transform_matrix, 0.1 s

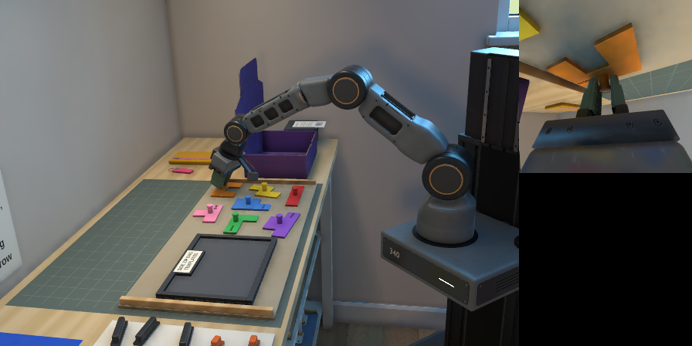R 435 -519 858, 22 -39 -89, 87 49 0, 16. Base. Camera 1067 900 1451, -45 -82 -35, -87 49 -6
matrix: -0.438 0.872 0.220 0.435 0.777 0.490 -0.395 -0.519 -0.452 -0.002 -0.892 0.858; gripper: 0.016
base: 0.000 0.000 0.000

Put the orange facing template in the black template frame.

matrix: -0.438 0.872 0.219 0.436 0.777 0.490 -0.395 -0.519 -0.451 -0.003 -0.892 0.861; gripper: 0.000
